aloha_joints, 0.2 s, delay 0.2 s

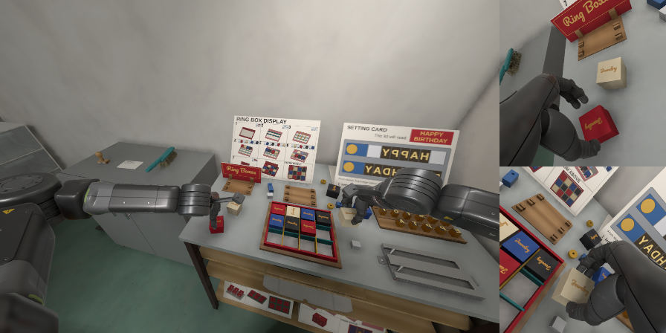R joints 102 51 -100 110 -118 62 -121, 528 -189 116, 0 0 -100, 99 15 0, 43, tips 15 17 125, 23 75 125, 7 75 125, -9 41 57, -21 40 53. L joints 94 58 -101 127 45 -83 96, 447 245 64, 0 1 -100, -93 -36 0, 56, tips 14 -11 125, 24 -82 126, 6 -82 126, -10 -40 66, -21 -39 59. Torso joints 257. Base. Head 15 31. Camera 115 23 543, 79 22 -58, 26 -97 -2
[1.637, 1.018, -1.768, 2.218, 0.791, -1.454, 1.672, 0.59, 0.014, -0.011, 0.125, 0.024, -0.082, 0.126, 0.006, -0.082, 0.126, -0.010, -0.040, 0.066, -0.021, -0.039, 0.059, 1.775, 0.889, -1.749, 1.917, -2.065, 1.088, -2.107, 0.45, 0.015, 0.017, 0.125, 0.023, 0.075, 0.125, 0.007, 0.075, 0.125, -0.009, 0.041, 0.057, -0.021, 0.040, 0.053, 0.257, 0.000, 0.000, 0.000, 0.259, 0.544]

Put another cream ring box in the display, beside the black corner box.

[1.638, 1.018, -1.768, 2.219, 0.791, -1.456, 1.673, 0.59, 0.014, -0.011, 0.125, 0.024, -0.082, 0.126, 0.006, -0.083, 0.126, -0.010, -0.040, 0.066, -0.021, -0.039, 0.059, 1.724, 0.722, -1.754, 1.989, -2.211, 1.269, -1.738, 0.30, 0.015, 0.025, 0.124, 0.023, 0.071, 0.125, 0.006, 0.071, 0.124, -0.010, 0.042, 0.056, -0.021, 0.041, 0.052, 0.257, 0.000, 0.000, 0.000, 0.258, 0.544]
